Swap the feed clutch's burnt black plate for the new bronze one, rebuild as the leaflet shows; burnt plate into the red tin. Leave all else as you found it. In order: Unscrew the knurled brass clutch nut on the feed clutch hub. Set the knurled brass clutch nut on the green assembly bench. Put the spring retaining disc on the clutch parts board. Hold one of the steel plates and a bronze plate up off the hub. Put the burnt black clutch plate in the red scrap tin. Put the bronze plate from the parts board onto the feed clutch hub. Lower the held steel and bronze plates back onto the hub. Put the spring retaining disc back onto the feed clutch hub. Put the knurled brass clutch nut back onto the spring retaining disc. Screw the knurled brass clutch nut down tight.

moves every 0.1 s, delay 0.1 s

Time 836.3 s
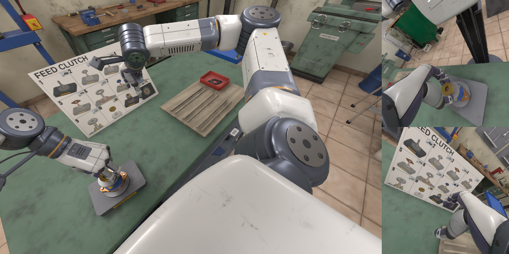C552 R445588370500600500439500579069t515505624i524589626m506589625r490540566l478539560e543536361 L435607291499600500400499495033t515478624i524431626m507430625r490457556l478458551e389516229

L500500500501443500500t500506500i500493500m500494500r500501504l500501503
L501499499500442500500t500502500i499494500m500496500
L502499500500442500500i499497500r500502507l501502506
L502499500501442500500l500501503
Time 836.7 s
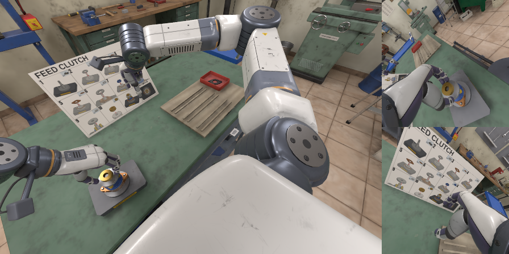C552 R445587370500600500439500579069t515505624i524589626m506589625r490540566l478539560e544536361 L436607292500600499427499432042t515482624i524425626m507425625r490458559l478459553e392506223

L501500500501442500500r500499503
L499500500500444500500r500500502l500500502e552468527
L498500499500446501500r500500502
L499501499500448501500e545487529
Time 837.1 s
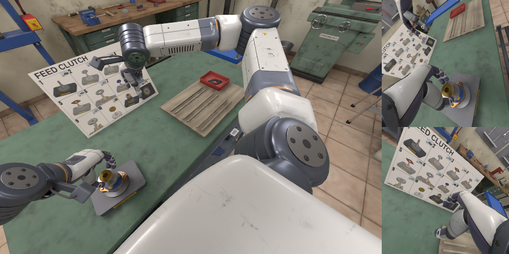C552 R445588370500600500439500579069t515505624i524589626m506589625r490540566l478539560e543536361 L435607292501600500498500400042t515482624i523425626m507425625r490459564l478460557e411490229

L500501500500448501500r500501501l501500501e528499525
L501501500500447501500r500501501l501500501e506512522
L500501499499445500500e487525522
L501502499499444500500l500501501e473540525
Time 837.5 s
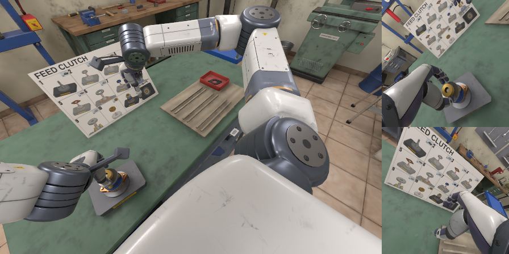C552 R445588370500600500439500579069t515505624i524589626m506589625r490540566l478539560e543536361 L435607292500600501566501425042t515482624i523425626m507425625r490460566l479460559e422488239

L501502499499443500500e467553527
L502501499499442500500e466563526
L502501499499445499500t500495500i500506500m499505500e469565521
L502501499499453499500e475562515
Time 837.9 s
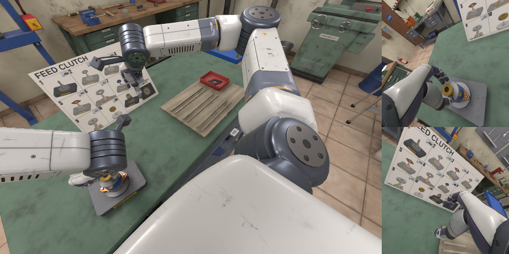C552 R445588370500600500439500579069t515505624i524589626m506589625r490540566l478539560e543536361 L435607292499600501600501496041t515482624i523425626m507426625r490460566l479461559e410507249

L501501500499467500500t500495500i500506500m500505500e483548509
L501501500499483500500t500496500i500506500m500505500
L501501500500494500500t500501500i500504500m500505500
Lt501496499i500503499m500502499
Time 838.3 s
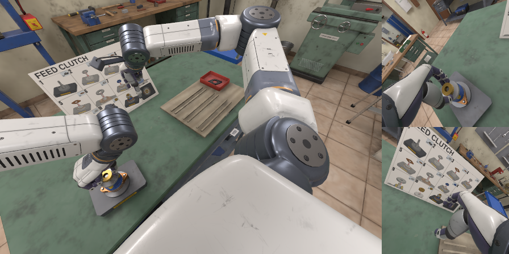C552 R445588370500600500439500579069t515505624i524589626m506589625r490540566l478539560e544536361 L435607291499600500594501535031t515478625i524432626m506431626r490460566l479461559e403526253

Lt501489498i499505498m500504498r500500498l500499498
L501501500500501499500t502482496i499508497m500507497r500500497l501500497
L501501500500511499500i499509498r500500497l501499497
L501500500500524500500t502483496i499510498m499509497r500500497l501499497
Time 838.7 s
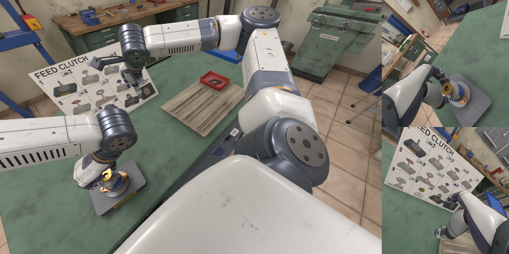C552 R445588370500600500439500579069t515505624i524589626m506589625r490540566l478539560e544536361 L435607291500600500594500533029t515476624i524432625m506431625r490460564l479461557e403526253

L500500500500540500500r500500497
L500501500500551500500t501484496r500500497l500500498
L500501500500556500500r500500497l500500498e480486470
L500501500500557500500
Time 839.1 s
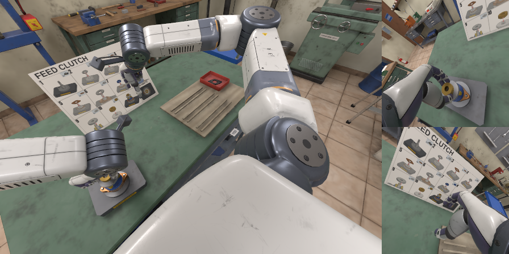C552 R445588370500600500439500579069t515505624i524589626m506589625r490540566l478539560e543536361 L435607292500600500597500475028t516476624i524433626m505432625r490460560l479460554e399523248

L500500500499557500500r500499497l500499498e474491456
L500501500499557500500e472495450
L500501500500558499500e476496448
L500501500500558499500m501507498r499499499l500499499
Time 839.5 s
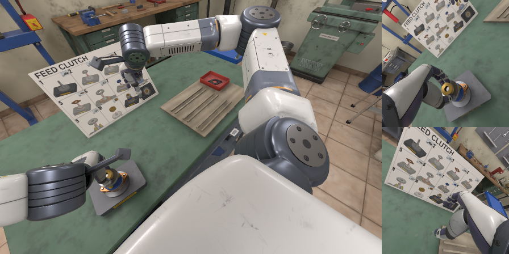C552 R445588370500600500439500579069t515505624i524589626m506589625r490540566l478539560e544536361 L435607292499600499549500413028t516476624i524433626m505432625r490459557l479459552e389519231

L500501499500554499500e492488463
L500501499500548499500
L501501500500541499500r500498499e520463500
L501501500500527499500
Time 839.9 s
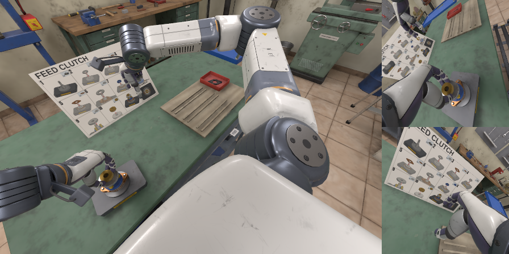C552 R445588370500600500439500579069t515505624i524589626m506589625r490540566l478539560e544536361 L436608291499600500477499403028t515475624i525433626m506432625r490458557l478458551e385514216

L500500501500515499500
L501501501500509499500
L500501501500507500500
L500500502500507500500
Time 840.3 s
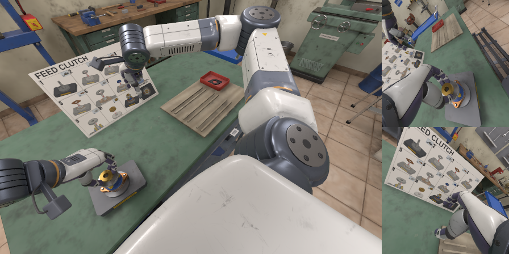C552 R445588370500600500439500579069t515505624i524589626m506589625r490540566l478539560e544536361 L436608291500600500456500410028t515476624i524433626m506432625r490457556l478458551e395501221

L500500502500507500500e520486513
L500500501500508500500e508495506
L500500500500508500500e499502501
L500500500499508500500e497503501
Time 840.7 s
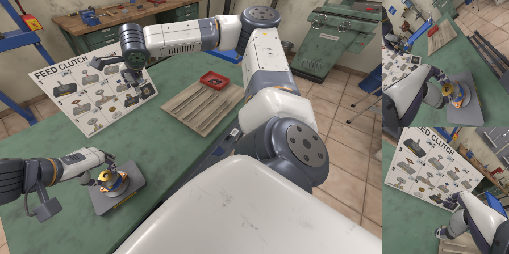C552 R445588370500600500439500579069t515505624i524589626m506589625r490540566l478539560e543536361 L435607291500600501446500416028t515477624i524434626m506433625r490457556l478458551e402495225

L500500500499508500500
L500501500500508500500
L500501500500509500500
L500500500500509500500
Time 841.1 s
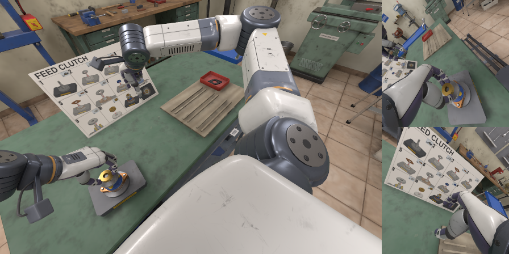C552 R445588370500600500439500579069t515505624i524589626m506589625r490540566l478539560e543536361 L435608291500600500437500422028t515477624i524434626m506433625r490457556l478458551e401496226

L500500500500515500500e499504504
L501500501500533500500e490516506
L501500501500550500500e480530509
L500500500500557500500e475542512
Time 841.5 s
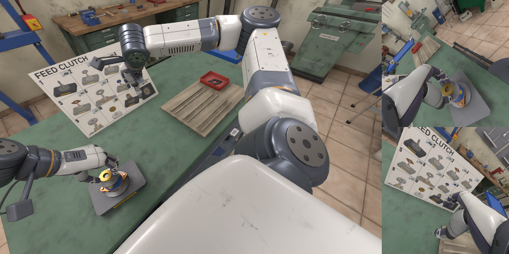C552 R445588370500600500439500579069t515505625i524589626m506589625r490540566l478539560e544536361 L436607292500600500415500448028t515477624i524434625m506433625r490457556l478458551e400499227

L500501500500554500500e476548514
L500501501499545500500e482545514
L499500501499527500500t500489498i499505499m500503499
L500500501500500500500t500498500i500501500m500501500
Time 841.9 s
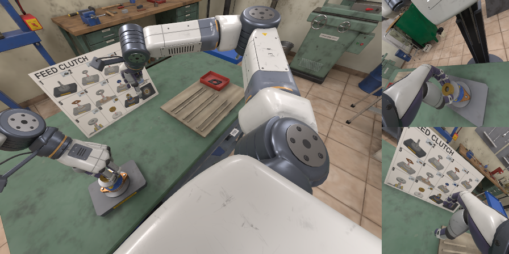C552 R445588370500600500439500579069t515505624i524589626m506589625r490540566l478539560e544536361 L435608291500600500401500514028t516477624i524434626m506433625r490457556l478458551e391516232

L500501501501475500500t500502500i500499500m500499500
L500501500501456500500t500504500i500497500m500497500
L500500500500446500500t500506500i499492500m500493500r500501501l500501501
L500499500500442500500t500504500i499492500m500493500r500501502l500500503
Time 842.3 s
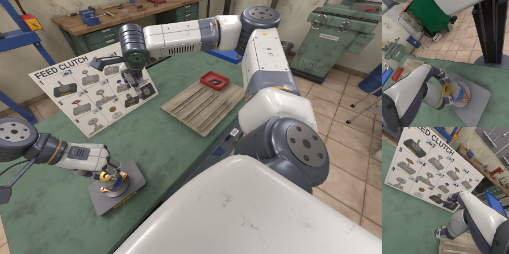C552 R445588370500600500439500579069t515505624i524589626m506589625r490540566l478539560e544536361 L435608291499600500403499476035t516480624i525431626m506430625r490457556l478458551e389515228

L501499501501442500500t499501500i499496500m500496500r500502506l500501504
L502499501501443500500t499499500r500501504l501503504
L501499500501443500500r500503504l501502505
L500500500500444500500t500499500r500502503e549465523
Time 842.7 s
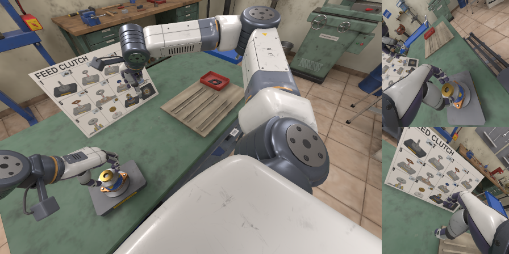C552 R445588370500600500439500579069t515505624i524589626m506589625r490540566l478539560e544536361 L436608292500600499451500413042t515482625i524425626m506425625r490459561l478461556e398499224

L499500500500447501500r500501503
L498501499500448501500l500500502
L499500500500449501500e540491527
L500500500500448501500r500499501e519504523
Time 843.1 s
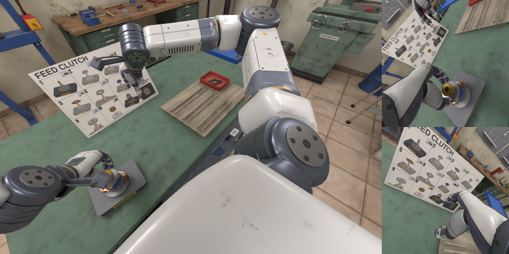C552 R445588370500600500439500579069t515505625i524589626m506589625r490540566l478539560e544536361 L435608292501600500524500403042t515482625i524425626m506425625r490461564l478461559e417487234

L501501500500446501500r500499501e497518522
L501502499499444500500r500499501e481533524
L501502499499444499500e470546525
L502501500499442499500e466557526
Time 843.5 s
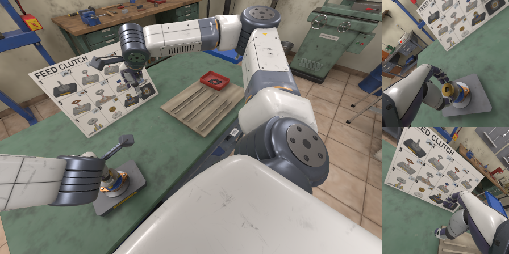C552 R445588370500600500439500579069t515505624i524589626m506589625r490540566l478539560e543536361 L435607292500600501584501446042t515482625i524425626m506425625r490460566l478461560e418493242

L502501500499442500500t500497500i500504500m500502500e467566525
L502501500499448500500t500495500i500507500m500505500e472567520
L502501500499458500500t500495500m500505500e479559513
L501501500499473500500t500495500i500507500m500505500e487540507
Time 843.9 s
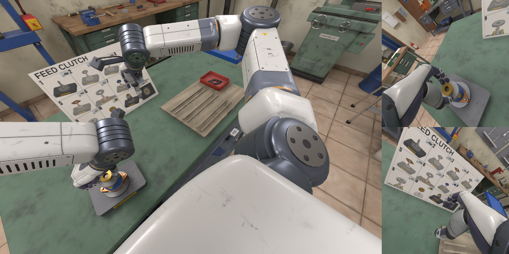C552 R445588370500600500439500579069t515505624i524589626m506589625r490540566l478539560e544536361 L435607291499600500598501519034t515478625i524430626m506428625r490460566l478461560e406517251

L501501500t500500499i500502500m500505500
Lm500505500
Lt501497500i500504499m500501500
L501501500500500499500t501489498i499508498m500503498r500500499l501500498
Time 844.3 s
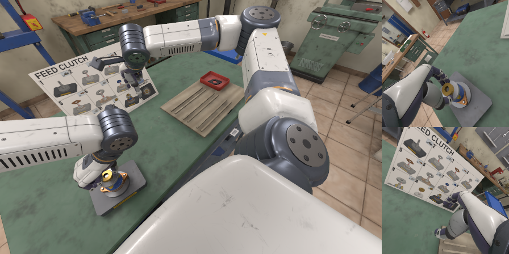C552 R445588370500600500439500579069t515505624i524589626m506589625r490540566l478539560e544536361 L435608291499600499594501535032t514479624i524432626m506432626r490460566l478461560e402527253

L501501500500504499500t502483497i499511497m500506497r500500497l501500497
L501501500500516499500t502481496i498512497m499508497
L501500500500530500500r500500497l501500497
L501500500500544500500t501483496r500500497
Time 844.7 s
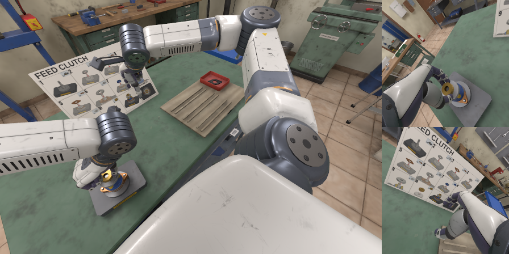C552 R445588370500600500439500579069t515505624i524589626m506589625r490540566l478539560e544536361 L435608291500600499598500521028t515476624i524433626m506432625r490460563l479461557e402527252

L500501500500553500500l500500498e484485475
L500501500500557499500r500500497l500500498
L500500500500558499500e476488459
L500500500500558500500r500499497l500499498
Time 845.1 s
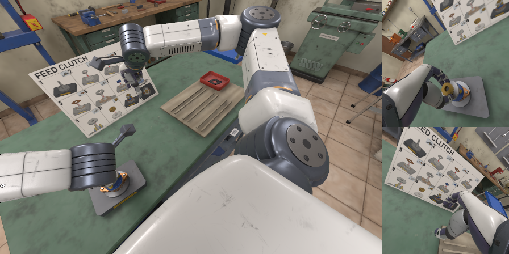C552 R445588370500600500439500579069t515505624i524589626m506589625r490540566l478539560e543536361 L435608292500600499586500450028t515476624i524433626m505432625r490460560l479461554e395522243

L500501500500558500500e474495449
L500501500500557499500e477497448
L500501500500556499500m501507498r499499499l500499498e486492455
L500501499500552499500
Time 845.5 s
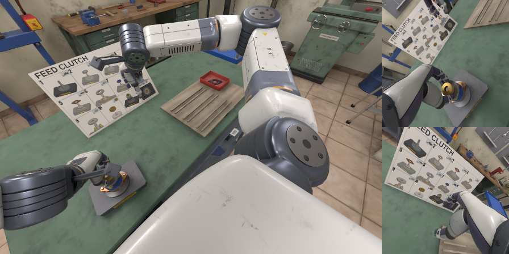C552 R445588370500600500439500579069t515505624i524589626m506589625r490540566l478539560e544536361 L435608292499600499522499403028t515476624i524433626m505432625r490459557l479460553e386519224

L501501499500547499500e512469489
L501501500500535499500t501484496r500499499l500499499
L500501500500521499500
L500501500500511499500
